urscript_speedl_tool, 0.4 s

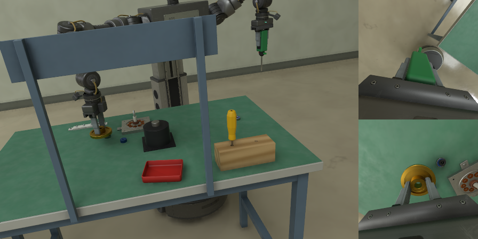R -372 493 1096, 0 100 1, 21 -1 98, 38. L 404 321 1611, 0 100 0, -87 0 -50, 42. Base. Camera 575, -4 41 91, 99 10 0

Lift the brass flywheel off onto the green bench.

speedl(in_tool([0.018, -0.043, 0.120, 0.00, 0.00, 0.00]), a=5) # right
rq_move(191) # right
speedl(in_tool([0.000, 0.001, 0.000, 0.00, 0.00, 0.00]), a=5) # left
rq_move(185) # left
set_base([0.000, 0.000, 0.000])
